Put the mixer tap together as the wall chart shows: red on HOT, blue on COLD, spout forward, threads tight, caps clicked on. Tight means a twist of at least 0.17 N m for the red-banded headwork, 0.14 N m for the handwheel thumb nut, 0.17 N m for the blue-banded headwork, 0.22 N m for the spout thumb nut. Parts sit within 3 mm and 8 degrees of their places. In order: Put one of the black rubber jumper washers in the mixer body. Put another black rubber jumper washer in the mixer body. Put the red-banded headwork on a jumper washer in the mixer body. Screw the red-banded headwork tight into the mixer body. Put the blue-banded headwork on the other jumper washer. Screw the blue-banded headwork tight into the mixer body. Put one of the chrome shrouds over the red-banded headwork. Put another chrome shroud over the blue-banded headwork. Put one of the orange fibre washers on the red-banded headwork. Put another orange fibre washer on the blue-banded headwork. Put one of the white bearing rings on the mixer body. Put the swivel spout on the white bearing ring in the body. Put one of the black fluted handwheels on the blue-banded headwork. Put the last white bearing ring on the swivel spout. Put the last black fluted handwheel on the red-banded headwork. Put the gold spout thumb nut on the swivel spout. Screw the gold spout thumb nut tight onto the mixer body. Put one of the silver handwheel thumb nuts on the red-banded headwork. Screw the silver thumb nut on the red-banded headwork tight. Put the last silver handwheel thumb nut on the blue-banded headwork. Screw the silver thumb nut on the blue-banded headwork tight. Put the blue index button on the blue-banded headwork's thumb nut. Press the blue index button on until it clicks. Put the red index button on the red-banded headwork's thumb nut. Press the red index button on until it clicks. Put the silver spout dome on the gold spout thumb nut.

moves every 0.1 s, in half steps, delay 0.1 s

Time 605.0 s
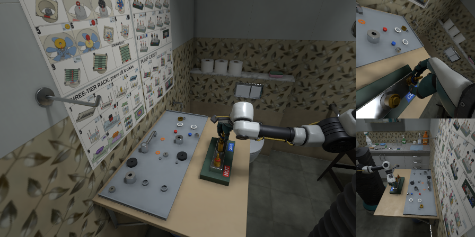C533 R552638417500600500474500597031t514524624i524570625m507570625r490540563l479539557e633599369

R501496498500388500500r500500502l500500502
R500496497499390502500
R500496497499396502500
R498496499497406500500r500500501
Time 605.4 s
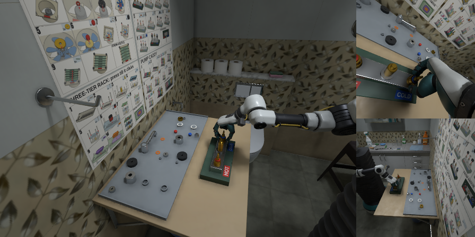C533 R553638417500600501411500546032t515523625i524571626m507570626r490541565l479539560e651595385

R498496499497412500500
R500496500497416500500
R500496500498420499500
R500496500498418499500
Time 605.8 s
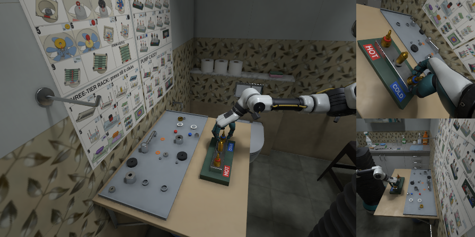C533 R553638417500600501401501483032t515523625i524571626m507570626r490541566l479539560e653585399

R500496500497418500500
R499494502497416500500
R497494500498410499500
R498494499498406499500
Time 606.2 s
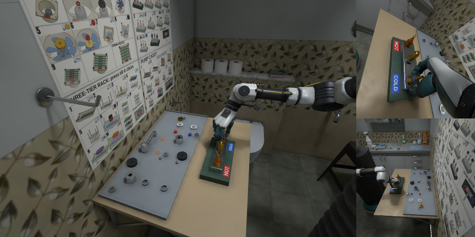C533 R553638418500600501429501430032t515523625i524571626m507570626r490541566l479539560e642580402

R500494493498430499500
R500494493498468499500
hold
hold
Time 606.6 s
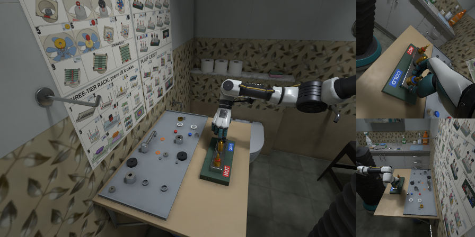C533 R552638417499600500462500407032t515523625i524571626m507570626r490541566l479539560e624578398

R504494498500502500500t500504500i500496500m500497500
R501496498500506500500t500506500i500494500m500494500
R501496498500514500500t500506500i500493500
R502496497500528500500t500503500i500493500m500494500
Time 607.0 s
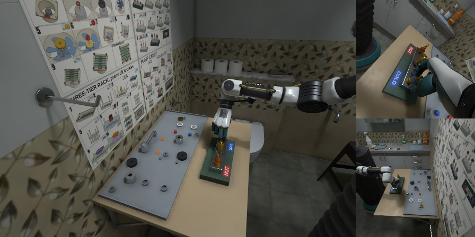C533 R552638417500600500459500409025t515527625i524566626m507566626r490541566l479539560e625578398

R502496497500550500500t500500499i500493500m500494500
R502496497500570500500t501509497i499496498m499496498l500500499
R503496500500580500500t502522493i498492496m499491495r500500497l500500498
R503498500499582502500t504534487i497487494m499486492l501500497
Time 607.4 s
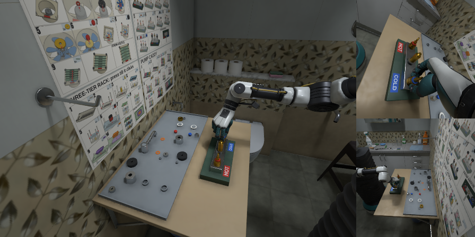C533 R552638417501600501427501432021t515528624i524562626m506564626r490541566l478539559e637580401

R501496498500582503500t504534486i497484494m499483492r500500497
R501496498502582501500t504532487r500500497l501501497
R498496499500580500500m499481491r500500497
R498496499500582500500i498484494l501500498
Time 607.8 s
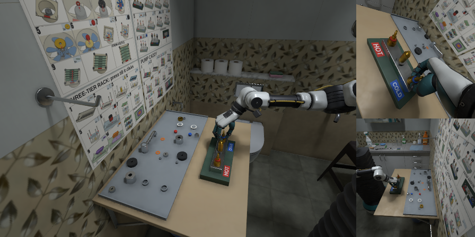C533 R553638417500600500401500485018t514531624i523563625m506565626r490541562l479540556e652583401

R500496500502586501500r500500497l500500498
R500496500502590501500
R500496500501598498500t508531487i497486495m498480491r500501497l500500498
R500496503501610498500
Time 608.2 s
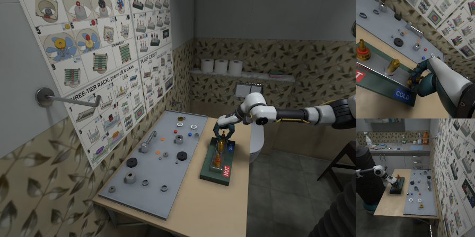C533 R552638417499600499412500547018t510531624i525561625m508566626r490540559l479540554e654592390

R500496503501618498500t512530487m498479490r500501498l500501498
R505496504501620498500t515531487m497479490
R506496502503596500500t519531487r499501499
R506496499501550498500
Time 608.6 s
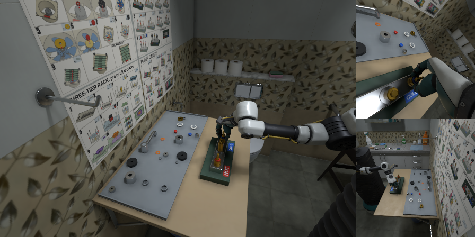C533 R552638417499600500475500597016t504532623i524560625m508565626r490541557l478541552e638599371

Rt522531487i497486494r499501499l500501499
hold
Rt522531486i496484493m499483491r500501499
Rt512516495i498491497m500491496
R500496497500502500500t499500500i500499500m501500500r500500501l500499501
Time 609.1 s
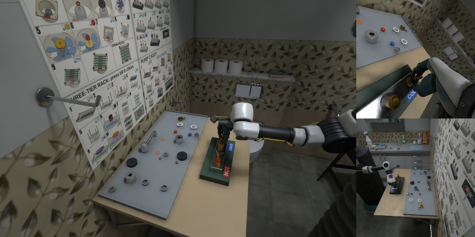C533 R553638417500600500487500599015t506533623i525562625m505563625r490543556l478542551e633599368

Rt500497500i500502500m501502500
Rt500495500i499504500m500504500
Rt504491501i500507500m500508500r500499502l501500501
R501496498t508491501i499507500m500508500r500498503l501498503
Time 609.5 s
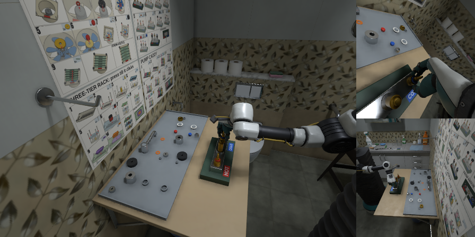C533 R552638417499600500487500599022t505529623i525566625m506566625r490542557l478541552e633599368

Rt508495501i499505500m501504500r500498507l501499505
Rt506499501i499501500m501500500
R501488498500492500500t503501501m500498500l501500503
R501472498500476500500r500500502l500500502
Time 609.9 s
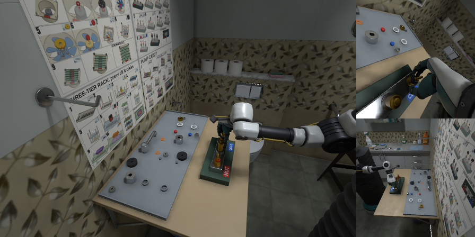C533 R552638417500600500487500599034t513522624i524571625m507572625r490540563l478540556e633599368

R501450498500456500500t501501500r500500502l500500502
R503430500500436500500t501500500
R503426500500434500500l501500501
R501438498500446500500r500500501l501500501
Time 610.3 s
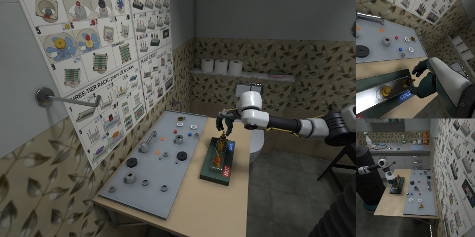C533 R552627417500600500453500588032t514523624i524570625m506571625r490540565l478540559e640598375

R501462496500466500500
hold
R500494497
hold
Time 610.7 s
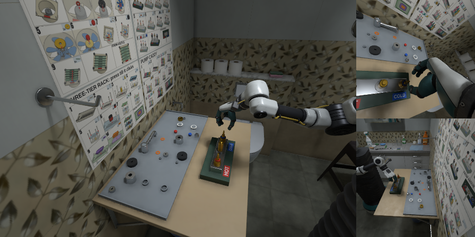C533 R553621417500600500435500576033t515523624i524570625m506571625r490540566l479539559e645594384

hold
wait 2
R498498499
hold
hold
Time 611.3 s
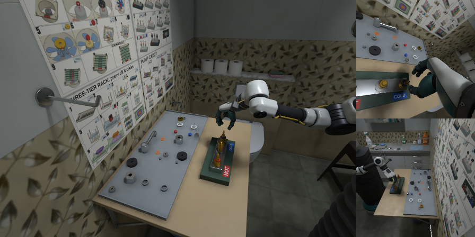C533 R553620417500600500436500577033t515523624i524570625m506571625r490540566l479539559e645594385

hold
B502500502
B509498509
B520497518
B530496528
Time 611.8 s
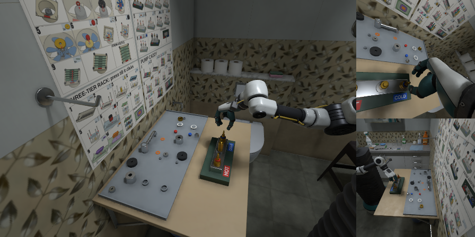C533 R551620416499600500435499576033t515523624i524570625m506571625r490540566l479539559e643594385

B537495535
B543494540
B546494542
B545494543
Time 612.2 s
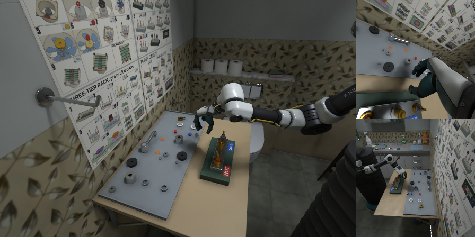C533 R523621409500600500428500569033t515523624i524570625m506571625r490540566l479539559e619594386

B541495540
B537496535
B529496527
B520497519
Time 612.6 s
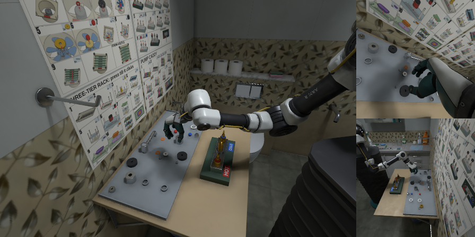C533 R493621396500600500420500560033t515523624i524570625m506571625r490540566l479539559e591594385

B509499509
hold
hold
hold
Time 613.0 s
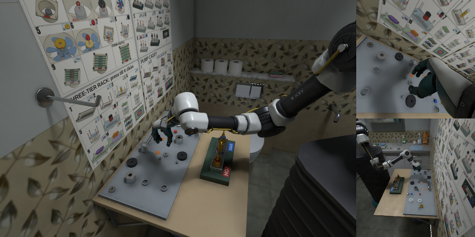C533 R484621391500600500418500557033t515523624i524570625m506571625r490540566l479539559e583594384

hold
hold
hold
hold
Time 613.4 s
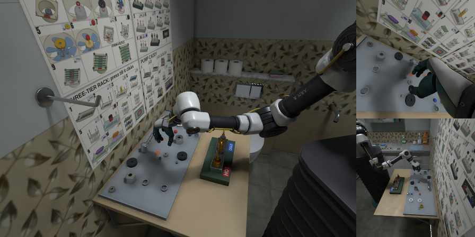C533 R485620391500600500418500557033t515523624i524570625m506571625r490540566l479539559e583594384

hold
R493498493500498500500t500496500i499504500m500503500
R479504488500496500500t500489500i499511500m500511500
R460512476500492500500
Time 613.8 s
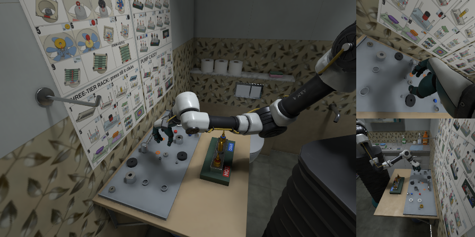C533 R484621391500600500418500557034t515523624i524571625m506571625r490540566l479539559e582595383

R445516467500488500500i500507500
R424524458500484500500
R409530451502482501500
R406536446502480501500
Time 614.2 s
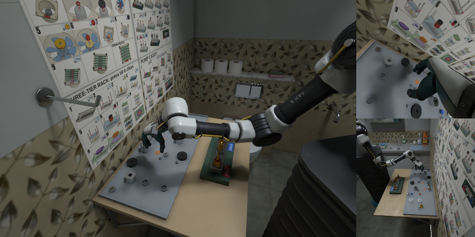C533 R473625385500600500413500550054t515513624i523581625m506581625r490540566l479539559e572596372

R409540449502480501500
R423540456500484503500
R445536467500488503500
R470532480500492503500
